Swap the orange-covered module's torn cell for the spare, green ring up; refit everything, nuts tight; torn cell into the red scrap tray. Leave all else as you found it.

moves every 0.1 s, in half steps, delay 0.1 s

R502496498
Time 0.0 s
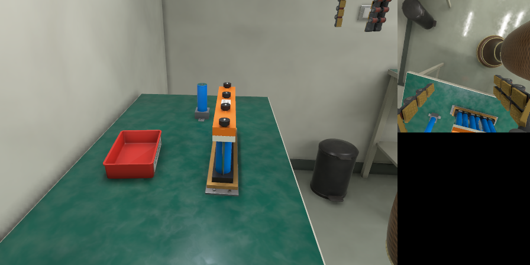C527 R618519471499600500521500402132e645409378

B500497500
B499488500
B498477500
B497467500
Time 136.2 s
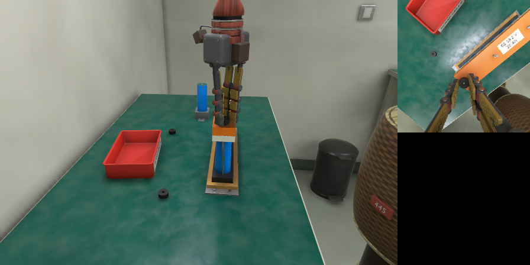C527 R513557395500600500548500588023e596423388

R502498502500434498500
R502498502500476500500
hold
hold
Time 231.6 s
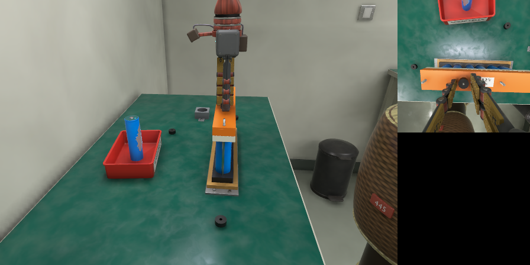C527 R516557420500600500501500600034e595422398

R502496498500408500500
R502496498500390500500
R502496498498388500500
R504498498498388500500
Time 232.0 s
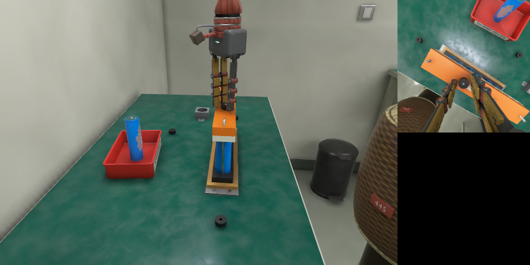C527 R516557420500600500435500576034e595422398

R504498498500390500500
R502496498500390500500
R502496498500390500500
R502496500500390500500
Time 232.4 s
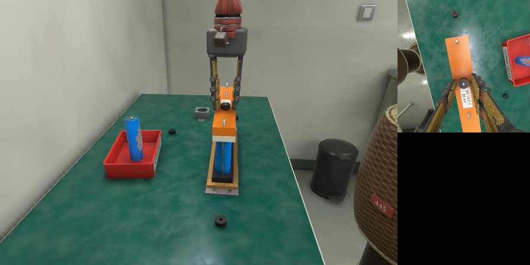C527 R516557420500600500400500493034e595422398

R504496500498388500500
R504496498498388498500
R502496498500390500500
R500498498500390500500
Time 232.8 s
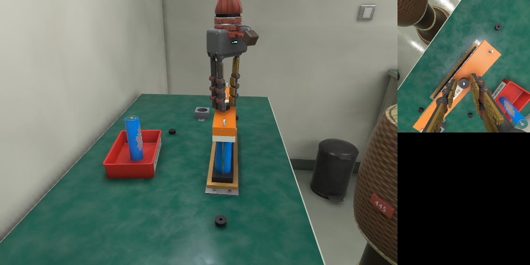C527 R516557420500600500431500428034e595422398

R502496498500388500500
R504496498500388500500
R504496498500390500500
R504498498500390500500
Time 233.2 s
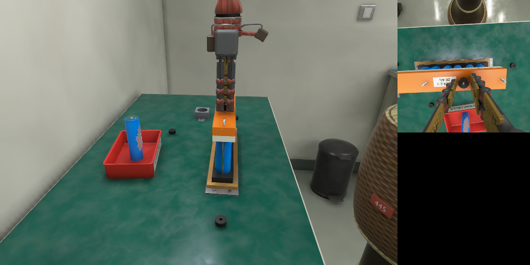C527 R516557420500600500507500400034e595422398

R502496498500390500500
R502496500500388500500
R502496500500388500500
R502496498500390500500
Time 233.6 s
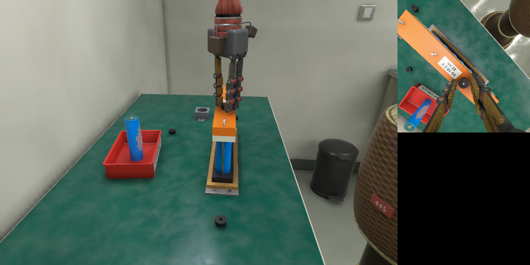C527 R516557420500600500585500447034e595422398

R502496498500390500500
R502496498500388500500
R502498498500388500500
R502498498500390500500
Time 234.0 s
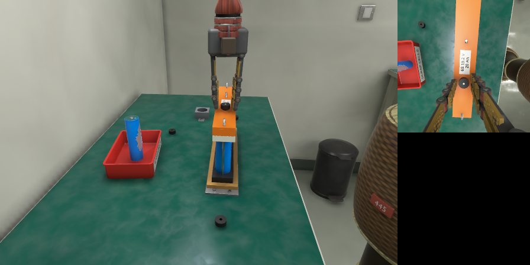C527 R516557420500600500596500528034e595422398

R504496498500390498480
R504496498500390498500
R502496498498396500500
R502496498498434500500
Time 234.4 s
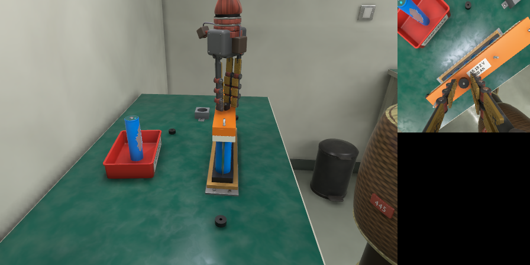C527 R516557420500600500549500587033e595422398

hold
hold
hold
hold
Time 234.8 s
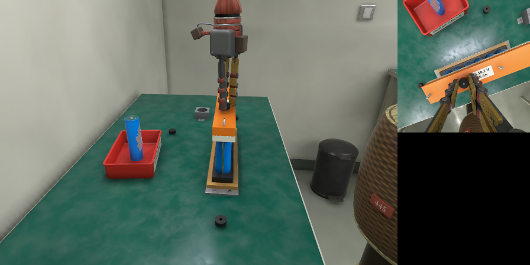C527 R516557420500600500546500589024e595422398

hold
R502496498502546502500
R502496498502592502500
R502496498500610500500
